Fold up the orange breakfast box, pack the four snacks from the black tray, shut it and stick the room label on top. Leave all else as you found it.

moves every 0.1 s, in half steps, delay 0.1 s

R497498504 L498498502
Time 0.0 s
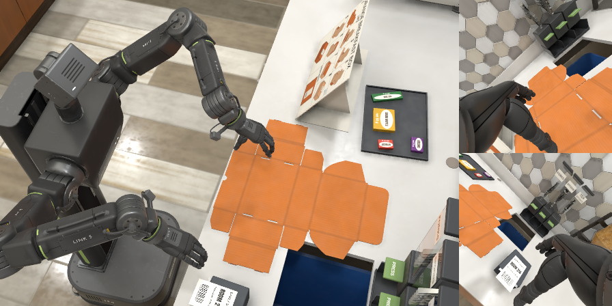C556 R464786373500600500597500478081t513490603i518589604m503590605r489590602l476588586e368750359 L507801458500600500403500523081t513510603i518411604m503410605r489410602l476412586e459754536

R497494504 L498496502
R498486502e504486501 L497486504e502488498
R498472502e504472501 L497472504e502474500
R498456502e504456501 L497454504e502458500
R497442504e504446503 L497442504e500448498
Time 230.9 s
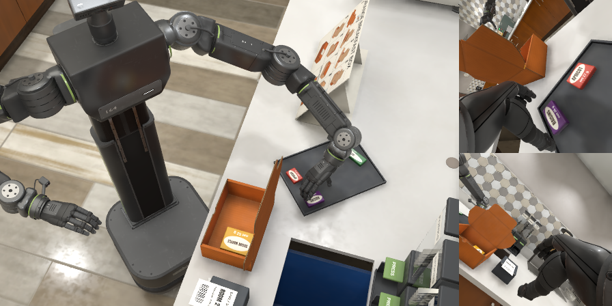C556 R400793396561576480573436477062t513502605i518576605m504577605r490577602l477578591e296756448 L557842449510597476592500539078t512506604i517415605m503415605r490415602l477416588e529776518

hold
hold
L498524500500496500500
L496550499498494500500
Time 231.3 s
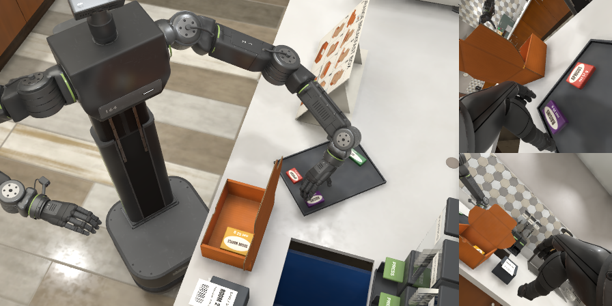C556 R400793396561577480573436477062t513502605i518576605m504577605r490577602l477578591e296756448 L557842449510597476592500539078t512506604i517415605m503415605r490415602l477416588e528776517

L496564499
L496558499500496500500
L498538500
hold
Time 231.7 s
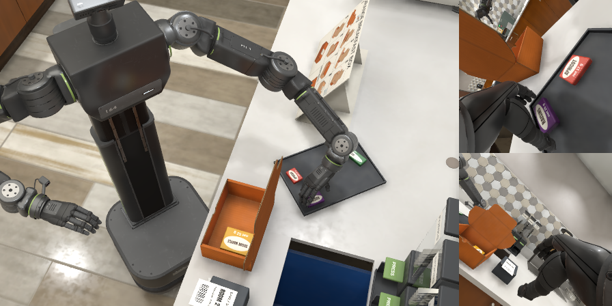C556 R400793396561577480573436477062t513502605i518576605m504577605r490577602l477578591e296756448 L557852449510597476591501542078t512506604i517415605m503415605r490415602l477416588e526781513

hold
L499500504
hold
hold
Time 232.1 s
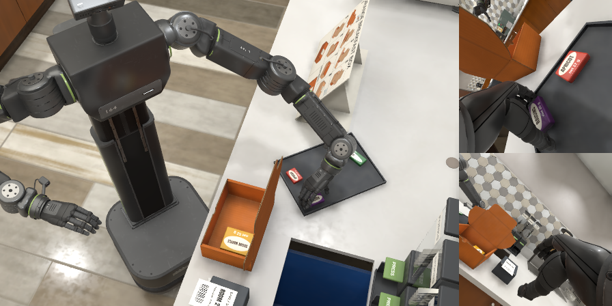C556 R400793396561576480573436477062t513502605i518576605m504577605r490577602l477578591e296756448 L556853449511597476591500542078t512506604i517415605m503415605r490415602l477416588e525781512

hold
Lt500495500i500503500m500503500r500503500
Lt500493500i500505500m500505500r500505500l500502501
Lm500505500r500505500
Lt500494500i500504500m500505500r500505500l500502501
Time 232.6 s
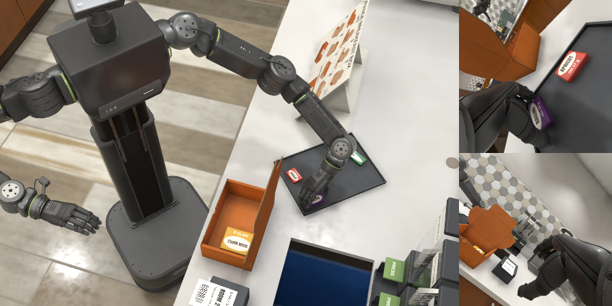C556 R400793396561576480573436477062t513502605i518576605m504577605r490577602l477578591e296756448 L556853449511597476591500542068t512500604i517420605m503419605r490419602l477417588e525781512

Lt500493500i500504500m500505500r500505500l500502501
Lt500493500i500504500m500505500r500505500l500502501
Lt500494500i500504500m500505500r500505500l500502501
Lt500494500i500504500m500505500r500505500l500503501
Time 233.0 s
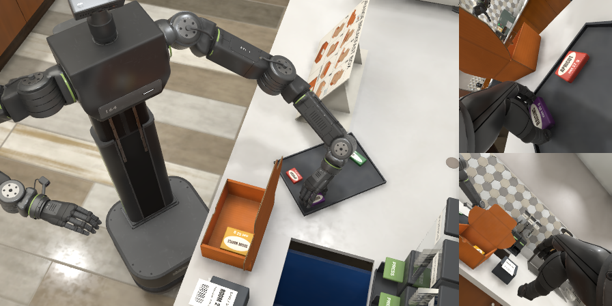C556 R400793396561576480573436477062t513502605i518576605m504577605r490577602l477578591e296756448 L557853449511597476591500542056t512493604i517424605m503424605r490425602l477419589e525781512

Lt500499500i500505500m500499500r500505500l500504502
Lt500495500i500501500m500501500r500503500l500508502
Lt501489500i500503500m500502500
Lt501484499i500506500m500504500
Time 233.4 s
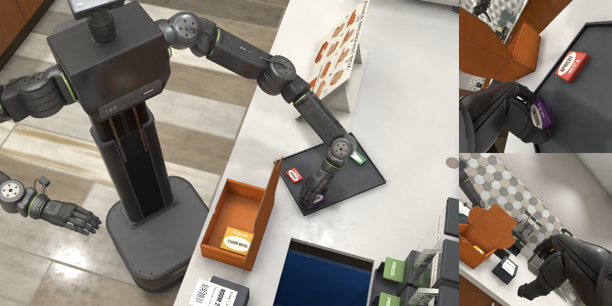C556 R400793396561576480573436477062t513502605i518576605m504577605r490577602l477578591e296756448 L557853449511597476591500542055t513492604i517425605m503425605r490429602l477427592e525781512

hold
Li500508500m500506499r500502500l500501500
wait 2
L500470502t500486499m500505500
L499438504
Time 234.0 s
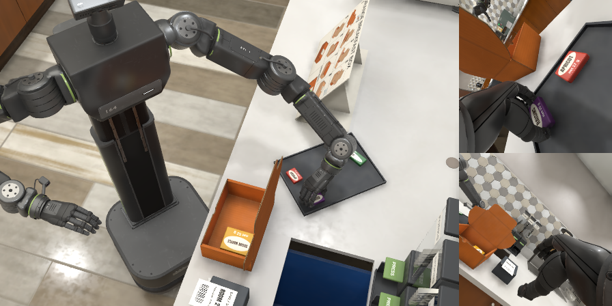C556 R400793396561576480573436477062t513502605i518576605m504577605r490577602l477578591e296756448 L556853449511597476591500542054t513491604i517425605m503425605r490430602l477429592e526781513

L494406511
L485392526498498500500
L467404555498494500500e522442612
L450426584500492502500e512430632
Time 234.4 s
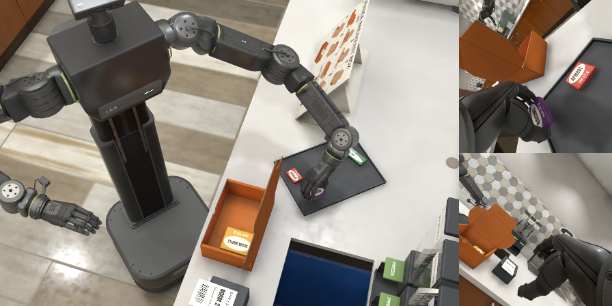C556 R400793396561576480573436477062t513502605i518576605m504577605r490577602l477578591e296756448 L556839451512596476590500543054t513491605i517425605m503425605r490430602l477429592e530773526

L435450608500490502500
L425462618499488504500
L419468619500488502500
L413470608499486504500
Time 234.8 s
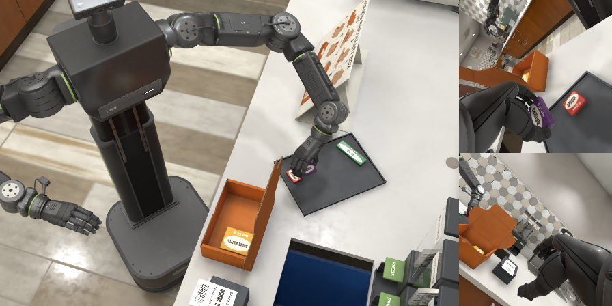C556 R400793396561576480573436477062t513502605i518576605m504577605r490577602l477578591e296756448 L546830467514596477587499549054t513491605i517425605m503425605r490430602l477429592e529759550

L398476566502480502500
L384482519502474502500
L380490467502468502500t499486498r500502500
L387494432499464504500
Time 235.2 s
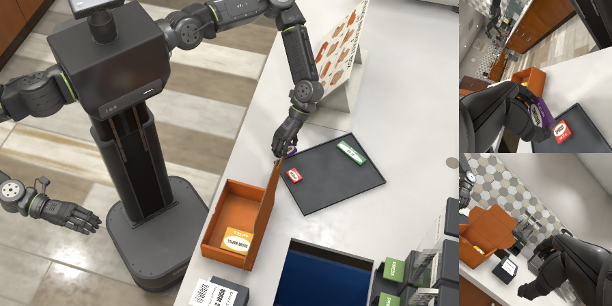C556 R400793396561576480573436477062t513502605i518576605m504577605r490577602l477578591e296756448 L529827477516596479581499559054t513491605i517425605m503425605r490430602l477429592e526746559

L405496401497460504500
L425494382498456502500
L443492371496452501500
L455492363496448499500
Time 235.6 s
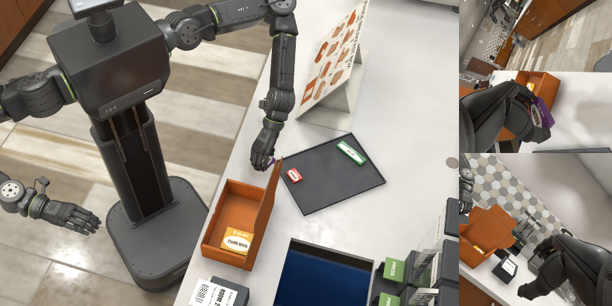C556 R400793396561576480573436477062t513502605i518576605m504577605r490577602l477578591e296756448 L514827462520597484566499575054t512491604i517425605m503425605r490429602l477429592e528759552

L461494362496448499500
L464502367498448500500
L470532389498456500500
L477566418498468500500
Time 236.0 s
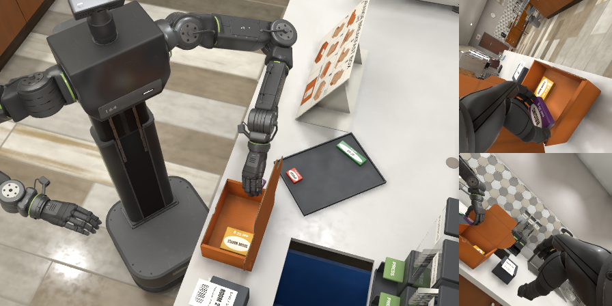C556 R400793396561577480573436477062t513502605i518576605m504577605r490577602l477578591e296756448 L509826443523597489545500589054t512491604i517425605m503425605r490430602l477429592e527774539

L484582454498482498500
L494584480
L498578498
L500574502
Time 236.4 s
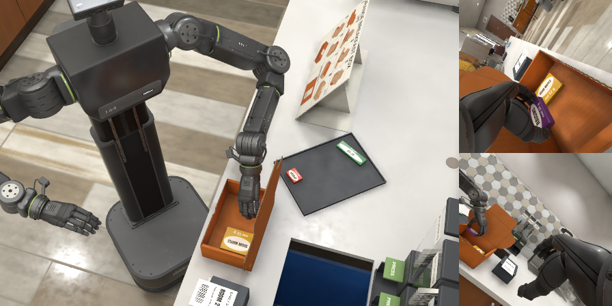C556 R400793396561576480573436477062t513502605i518576605m504577605r490577602l477578591e296756448 L505839432524597492532500595054t512491604i517425605m503425605r490430602l477429592e521788528

L499562504
L500548502e491514496
L500538502e493510497
L500532502e493508497
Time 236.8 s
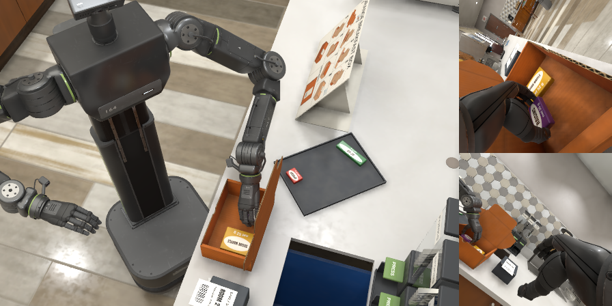C556 R400793396561576480573436477062t513502605i518576605m504577605r490577602l477578591e296756448 L506849432525597492532500595054t512491604i517425605m503425605r490429602l477429592e519791528

L500522502e494506497
hold
hold
L500500502
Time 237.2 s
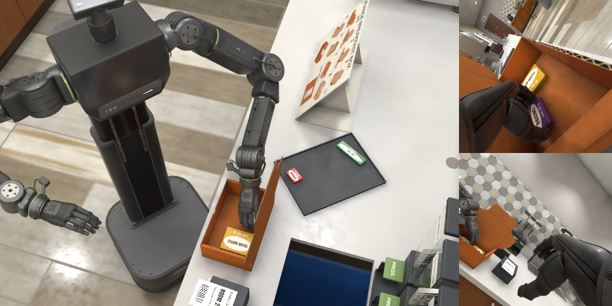C556 R400793396561576480573436477062t513502605i518576605m504577605r490577602l477578591e296756448 L506853432525597492532500595054t512491604i517425605m503425605r490429602l477429592e518792527

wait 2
Lt500493500i500504500m500503500r500501500
Lt499500500i500501500m500501500r500501500
Lt500501500i500499500m500499500r500499500l500499500
Lt500501500i500498500m500498500r500498500l500498500
Lt500501500i500497500m500497500r500496500l500499500
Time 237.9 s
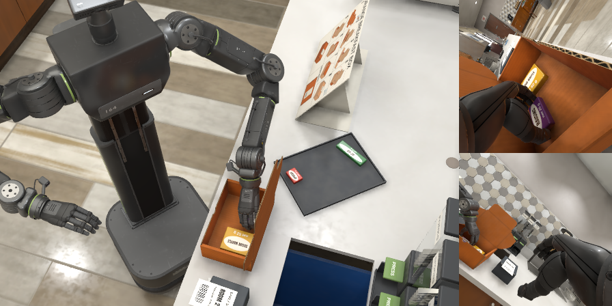C556 R400793396561576480573436477062t513502605i518576605m504577605r490577602l477578591e296756448 L506853432525597492532500595057t512493604i517424605m503424605r490429602l477428592e518792527

Lt500502500i500497500m500497500r500496500l501499500
Lt500508500i500495500m500495500r500492500l500495499
Lt501507500i500497500m500497500l500494499
Li500499500m501500500l500494498
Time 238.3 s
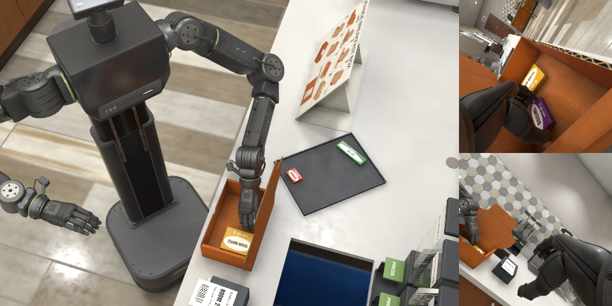C556 R400793396561576480573436477062t513502605i518576605m504577605r490577602l477578591e296756448 L506853432525597492532500595066t512498604i517420605m503419606r490422602l477424591e518792527

Li500501500m500501500
hold
Ll499498499
hold
